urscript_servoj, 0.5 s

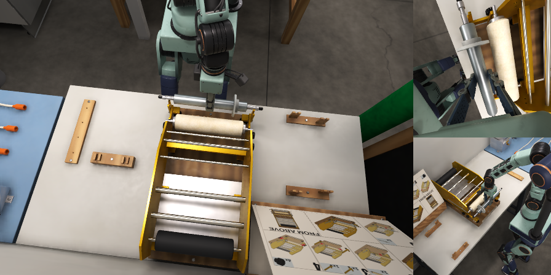R joints -13 2 7 136 -2 40 113, 330 100 160, 4 -1 -100, 100 -2 4, 31. Torso joints 396. Base. Camera 703 114 871, -33 -2 -94, -10 99 1
servoj([-0.2234, 0.0412, 0.1181, 2.3776, -0.0408, 0.6896, 1.9670])
rq_move(197)
set_torso([0.396])
set_base([0.000, 0.000, 0.0000])

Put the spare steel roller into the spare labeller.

servoj([-0.2212, 0.1018, 0.1158, 2.3886, -0.0370, 0.6129, 1.9523])
rq_move(215)
